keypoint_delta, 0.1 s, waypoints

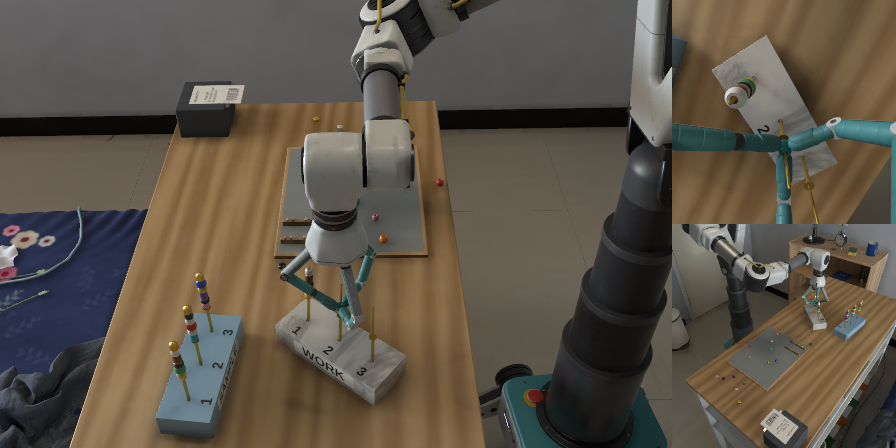R -22 841 735, 1 100 0, 99 -1 -17, 8, tips 0 -9 167, 9 6 167, -9 6 167. Base. Camera 1729, -2 66 75, 100 4 0

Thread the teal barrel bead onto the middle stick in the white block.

R502508500508500499492500501t500501499i498499499m501499500 B500500500
